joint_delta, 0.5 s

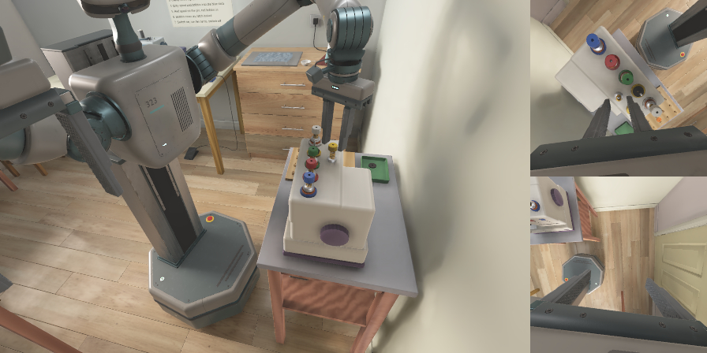R joints -2 123 30 107 -50 102 -149, 404 -447 472, 0 0 -100, 0 -100 0, 128. L joints 125 18 -116 92 -57 78 131, 603 63 309, 0 0 -100, -93 36 0, 38. Torso joints 624. Base. Camera 710 -507 693, -37 66 -66, 90 43 -7

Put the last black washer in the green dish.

R499500500500499499500500 L545531500590517488543500 B500500500
